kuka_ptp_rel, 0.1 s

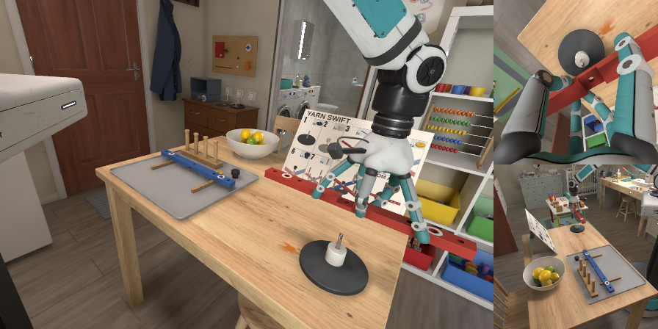R joints 2 55 72 0 53 -40, 719 -17 928, -1 0 -100, 78 62 -1, 26, tips 0 -24 146, 89 -29 145, 11 16 146, -11 16 145, -100 -32 140. Torso joints 754. Base. Camera 394 -360 1175, 21 89 -40, 98 -19 8

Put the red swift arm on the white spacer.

PTP_REL {A1 0.15, A2 0.59, A3 -0.56, A4 0.00, A5 -0.04, A6 -0.15}
GRIP(10.5)
